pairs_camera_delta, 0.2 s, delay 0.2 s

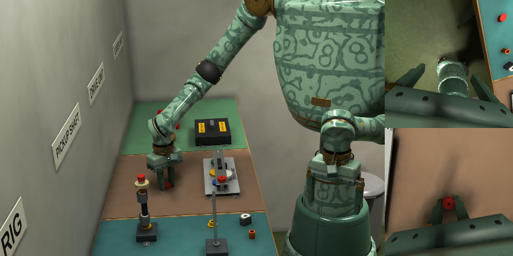R -85 188 1665, 6 93 38, -79 27 -55, 27. L 361 192 1291, 6 92 38, -82 -17 54, 110. Base. Camera 808, -6 -92 -38

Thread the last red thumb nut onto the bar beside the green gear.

R: position x=+6 y=-56 z=-13 rotation rx=-0.6 ry=-4.7 rz=-2.2 grip=-26 | L: position x=+0 y=+0 z=+0 | base forward=+0 left=+0 turn_left=+0.0
